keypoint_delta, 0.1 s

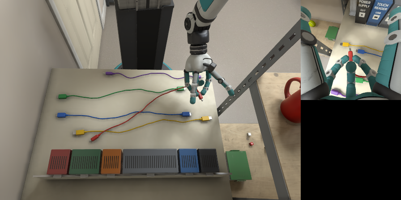R 225 653 348, 16 72 -68, -71 56 43, 85, tips 0 -119 127, 112 -37 129, 9 8 145, 13 -17 93, -11 -6 145. Base. Camera 756, 5 90 43, 100 -6 0

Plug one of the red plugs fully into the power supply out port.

R502505491483508504506491496t500500500i500501501m490492493r500500500l511507493 B500500500
